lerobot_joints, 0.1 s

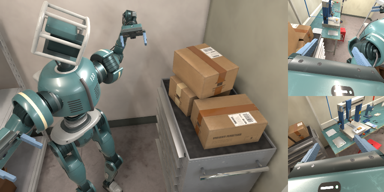R joints -2 54 76 141 -77 94 9, 292 -359 355, 88 34 -34, 37 -93 4, 110. L joints 128 136 -52 122 -24 101 -25, 110 374 384, 67 -64 -38, -71 -70 -9, 110. Torso joints 489. Camera 813 -432 938, -47 59 -65, 79 62 -1
{"right_j1.pos": -1.7, "right_j2.pos": 54.0, "right_j3.pos": 75.6, "right_j4.pos": 141.1, "right_j5.pos": -77.1, "right_j6.pos": 93.8, "right_j7.pos": 8.7, "right_grip.pos": 100, "left_j1.pos": 128.0, "left_j2.pos": 136.4, "left_j3.pos": -52.2, "left_j4.pos": 122.3, "left_j5.pos": -24.3, "left_j6.pos": 101.0, "left_j7.pos": -24.9, "left_grip.pos": 100, "t1.pos": 488.9}

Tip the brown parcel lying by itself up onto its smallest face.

{"right_j1.pos": -1.7, "right_j2.pos": 54.0, "right_j3.pos": 75.6, "right_j4.pos": 141.1, "right_j5.pos": -77.1, "right_j6.pos": 93.8, "right_j7.pos": 8.7, "right_grip.pos": 100, "left_j1.pos": 128.0, "left_j2.pos": 136.4, "left_j3.pos": -52.2, "left_j4.pos": 122.3, "left_j5.pos": -24.3, "left_j6.pos": 101.0, "left_j7.pos": -24.9, "left_grip.pos": 70, "t1.pos": 488.9}
